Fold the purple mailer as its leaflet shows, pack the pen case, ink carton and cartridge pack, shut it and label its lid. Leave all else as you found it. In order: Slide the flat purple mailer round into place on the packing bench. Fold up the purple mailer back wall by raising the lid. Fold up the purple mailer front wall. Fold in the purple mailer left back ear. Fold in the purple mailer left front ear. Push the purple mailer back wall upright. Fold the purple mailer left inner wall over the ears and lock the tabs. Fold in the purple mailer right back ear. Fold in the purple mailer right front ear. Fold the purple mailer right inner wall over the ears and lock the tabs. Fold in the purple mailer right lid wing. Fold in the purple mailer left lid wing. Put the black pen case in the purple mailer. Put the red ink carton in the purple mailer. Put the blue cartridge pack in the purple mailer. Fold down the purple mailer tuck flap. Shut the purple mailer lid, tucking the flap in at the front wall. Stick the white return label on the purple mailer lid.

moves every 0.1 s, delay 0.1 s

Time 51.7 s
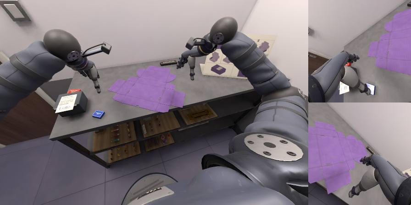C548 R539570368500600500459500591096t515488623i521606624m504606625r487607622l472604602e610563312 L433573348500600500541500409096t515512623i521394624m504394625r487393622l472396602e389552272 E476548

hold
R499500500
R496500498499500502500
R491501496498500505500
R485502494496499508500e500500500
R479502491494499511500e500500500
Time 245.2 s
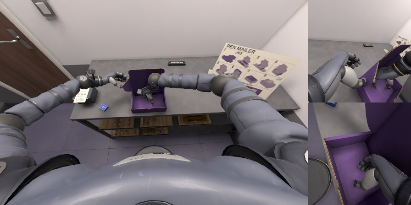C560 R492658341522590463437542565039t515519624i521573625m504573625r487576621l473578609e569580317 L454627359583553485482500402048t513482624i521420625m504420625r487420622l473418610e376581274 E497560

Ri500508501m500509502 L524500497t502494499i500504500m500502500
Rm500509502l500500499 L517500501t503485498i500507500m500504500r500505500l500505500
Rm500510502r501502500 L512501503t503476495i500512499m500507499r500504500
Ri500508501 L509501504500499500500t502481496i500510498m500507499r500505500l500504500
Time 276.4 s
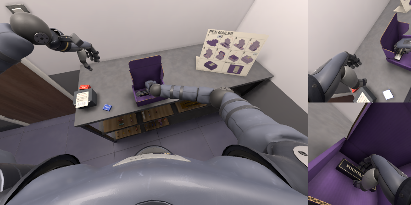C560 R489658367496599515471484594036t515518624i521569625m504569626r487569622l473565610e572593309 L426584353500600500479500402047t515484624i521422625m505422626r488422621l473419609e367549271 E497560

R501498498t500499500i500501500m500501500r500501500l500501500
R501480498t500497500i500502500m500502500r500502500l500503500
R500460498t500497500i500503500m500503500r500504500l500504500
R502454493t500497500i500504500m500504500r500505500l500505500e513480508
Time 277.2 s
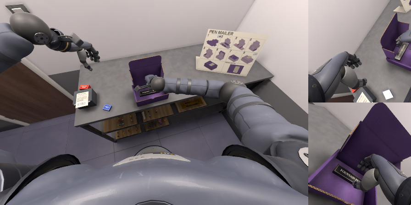C560 R491638359496599515471484594045t515516624i521576626m504576626r487576622l473577610e580585311 L426584353500600500479500402047t515484624i521422625m505422626r488422621l473419609e367549271 E497560

R513483458t500501500e518499493
R508490473e510499496
hold
hold
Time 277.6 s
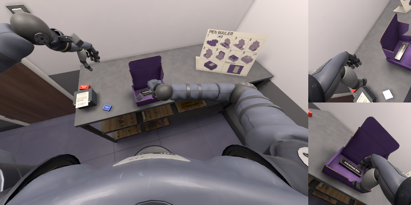C560 R496631344495599516471484594044t515517624i521576626m504577626r487577622l473579610e587584308 L426584353500600500479500402047t515484624i521422625m505422626r488422621l473419609e367549271 E497560

R500500501
R503499500 L498502501t500501500i500499500m499499499r500499500l500499500
R520497503499500500500 L485513506499499501500
R538495506497500500500 L470526512498497502500t500502500i500498500m500498499r500498500l500498500
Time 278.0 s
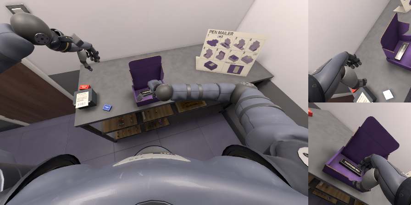C560 R497631343496599515471484594044t515517624i521576626m504577626r487577622l473579610e588584308 L426584353500600500479500402048t515485624i521422625m504422626r488422621l473419609e367549270 E497560

R547493509497500499500 L462532515497496503500m500499500
R548493509497500499500e540478482 L461533515497497503500t500502500i500498500m500498500r500498500l500498500
R547494508497500499500e538476481 L461533515498497503500
R546494508497499499500 L461533515498496503500t500502500i500498500m500498500r500498500l500498500
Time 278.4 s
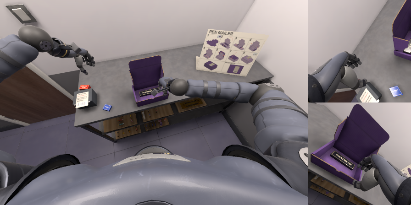C560 R515628346497599511471488595044t515517624i521576626m504577626r487577622l473579610e603577301 L411597359496600496483495402051t515486624i521420625m504420625r488420621l473417609e366553269 E497560

R546493508497499499500 L462532515498496504500
R547493508497500499500 L462532515498497504500t500502500i500497500m500498500r500498500l500498500
R548494508497500499500 L462532515498497503500
R548493509497500499500 L462532515498496503500t500502500i500498500m500498500r500498500l500498500
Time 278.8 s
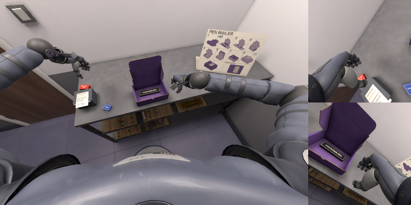C560 R535625350498600507470493595044t515517624i521576626m504577626r487577622l473579610e618568291 L394611366492599492489491401055t515488624i521418625m504418625r488418621l473415609e368556271 E497560

R547493508497500499500 L462532515498496503500t500502500e508507514
R546493508497500499500 L462533515497497503500t500503500i500498500m500498500r500498500
R546494508497500499500 L462531516498497504500t500502500r500498500l500499500
R544494508498500499500 L465530515498497503500
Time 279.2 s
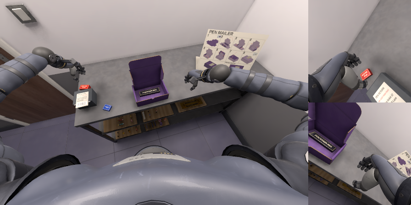C560 R556623353499600502470498595044t515517624i521576626m504577626r487577622l473579610e627561280 L377626373489598487494486401060t515491624i521416625m504416625r488416621l473413609e372560277 E497560

R527496505 L478519509499498502500
R509498502
hold
hold
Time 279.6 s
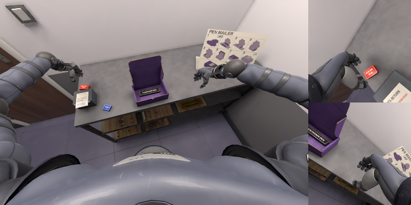C560 R568621355500600500469500595044t515517624i521576626m504577626r487577622l473579610e630558273 L367634376486598484498484401062t515492624i521415625m504415625r488414621l473412609e376564283 E497560

hold
hold
L501499500
L501498500
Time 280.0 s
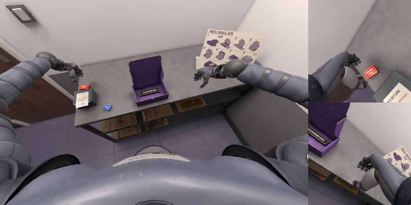C560 R568621355500600500470500595044t515517624i521576626m504577626r487577622l473579610e630558274 L367634376486598485498484401062t515492624i521415625m504415625r488414621l473412609e376564283 E497560

hold
hold
hold
L496522501500499500500
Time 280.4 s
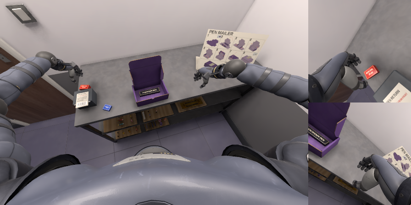C560 R568621355500600500470500595044t515517624i521576626m504577626r487577622l473579610e630558274 L367633377486598485498484401062t515492624i521415625m504415625r488414621l473412609e376564283 E497560

L492544502
L493550501500499500500
L497542500
L500532499
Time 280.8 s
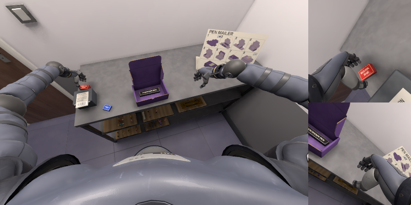C560 R568621355500600500470500595044t515517624i521576626m504577626r487577622l473579610e630558274 L365650377486598484499484401062t515492624i521415625m504415625r488414621l473412609e381571286 E497560

L501523498
L500512499
hold
hold
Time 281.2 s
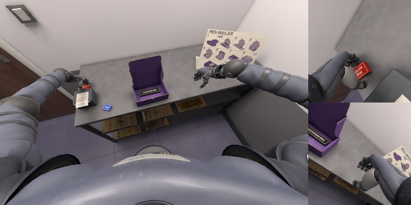C560 R568621355500600500470500595044t515517624i521576626m504577626r487577622l473579610e630558274 L365659377486598485499484401062t515492624i521415625m504415625r488414621l473412609e385577289 E497560

Lt500495500i500505500m500504500r500504500l500505500
Lt500494500i500506500m500505500r500505500l500506500
Li500506500r500505500l500506500
Lt500496500i500505500m500504500r500505500l500506500
Lt500496500i500505500m500504500r500505500l500506500
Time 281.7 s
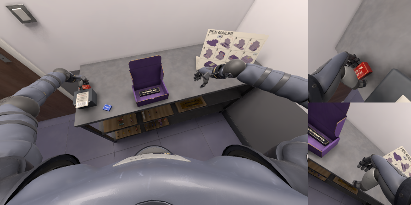C560 R568621355500600500470500595044t515517624i521576626m504577626r487577622l473579610e630558274 L365659377486598485499484401052t515487624i521420625m504420625r488419621l473418609e385577289 E497560

Lt500496500i500505500m500504500r500505500l500506500
Lt500496500i500504500m500504500r500505500l500506500
Lt500496500i500504500m500504500r500505500l500506500
Lt500496500i500504500m500504500r500505500l500505500
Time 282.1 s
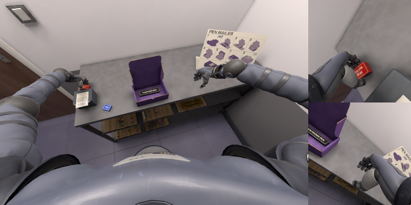C560 R568621355500600500470500595044t515517624i521576626m504577626r487577622l473579610e630558274 L365659377486598485499484401042t515482624i521426625m504424625r488425621l473426609e385577289 E497560

Lt500501500i500499500m500504500r500505500l500505500
Lm500504500r500504500l500505500
Lm500504500r500499500l500505500
Lt500495499i500502500m500499500r500499500l500498500
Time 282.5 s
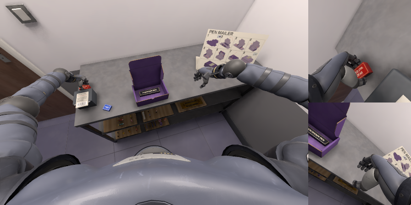C560 R568621355500600500470500595044t515517624i521576626m504577626r487577622l473579610e630558274 L365658377486598485499484401040t515483624i521427625m504429625r488431621l473433609e385577289 E497560

Lt500489499i500505500m500499500r500501500
Lt500486498i500506499m500501499r500501500
Lm500503499
Li499507499m500505499r500502500l500501500
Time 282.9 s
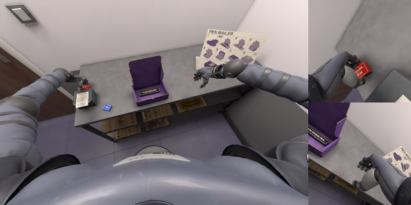C560 R568621355500600500470500595044t515517624i521576626m504577626r487577622l473579610e630558274 L365658377486598485499484401036t515479624i521428625m504428625r488430622l473431609e385577289 E497560

Lt500489498
hold
Lr500503499
hold
hold
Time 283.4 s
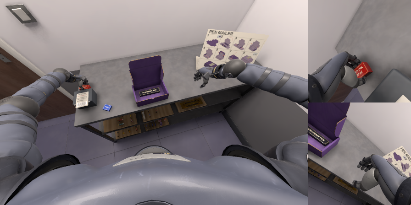C560 R568621355500600500470500595044t515517624i521576626m504577626r487577622l473579610e630558274 L365658377486598485499484401036t515480624i521428625m503429625r487431622l473432609e385577289 E497560

hold
hold
L499500499
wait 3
L500478500500501500500e488484495
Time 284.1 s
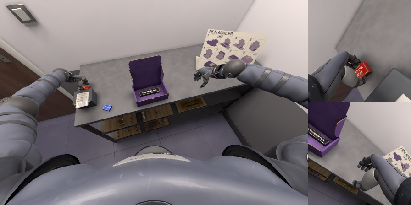C560 R568621355500600500470500595044t515517624i521576626m504577626r487577622l473579610e630558274 L365658376486598485499484401036t516480624i521428625m503429625r487431621l473432609e385577288 E497560

L501457499500502500500
L505450496500502500500
L511457492500503500500t498488498r500501500
L519468487500507500500
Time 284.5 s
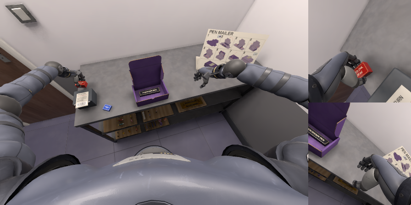C560 R568621355500600500470500595044t515517624i521576626m504577626r487577622l473579610e630558274 L366644376485598485497485401036t516480624i521428625m503429625r487431621l473432609e378569284 E497560

L527479482499510500500
L534489477499512499500
L539495473500512499500
L543497470500512500500
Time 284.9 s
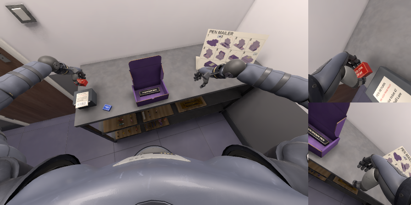C560 R568621355500600500470500595044t515517624i521576626m504577626r487577622l473579610e630558274 L376634368483598487484484403036t514480624i521429625m503429625r487430622l473432609e371563275 E497560

L544497470499513500500
L544498471499513499500
L543498471500512499500e494493488
L543498470500512500500
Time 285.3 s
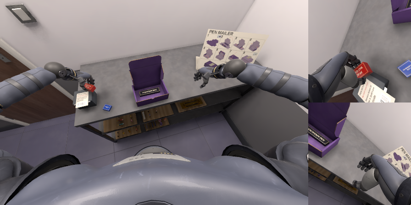C560 R568621355500600500470500595044t515517624i521576626m504577626r487577622l473579610e630558274 L395633356481598490466484407036t514480624i521429625m503429625r487430622l473432609e367561267 E497560

L543497470499513500500
L544498470499513499500t501488498r500502499
L544498471500512499500
L543498471500512500500
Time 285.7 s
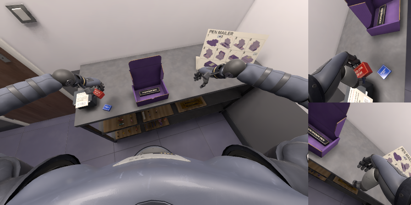C560 R568621355500600500470500595044t515517624i521576626m504577626r487577622l473579610e630558274 L414632343480598494449484416036t514480624i521429625m503429625r487430622l473432609e365560263 E497560

L543498472499513500500
L544498476499513500500
L543499481499512500500
L544500489500512499500
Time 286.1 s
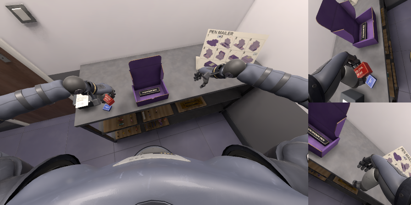C560 R568621355500600500470500595044t515517624i521576626m504577626r487577622l473579610e630558274 L433631331479598498434484427036t515480624i521428625m503429625r487430621l473432609e366562265 E497560

L544500497500513499500e516509529
L544500505500513500500e520508535
L544501512500512500500
L545502518499512500500
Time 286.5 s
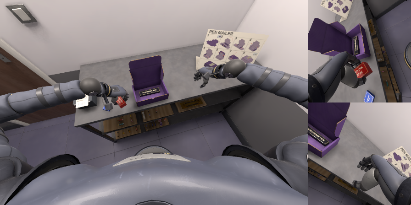C560 R568621355500600500470500595044t515517624i521576626m504577626r487577622l473579610e630558274 L452631329479598502421484441036t515480624i521428625m503429625r487430621l473432609e373566277 E497560

R500500500 L545502523500513500500
L545501525500513499500
L545502525500512499500
L545502526501512500500e540502532
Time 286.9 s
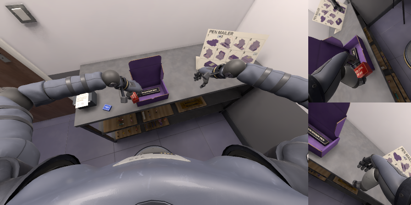C560 R568621355500600500470500595044t515517624i521576626m504577626r487577622l473579610e630558274 L471632338480598505411484457036t515480624i521428625m503429625r487430621l473432609e387570294 E497560

L541502524501511500500
L526500514500507499500t499489498i501506499r500501500
hold
L499499500
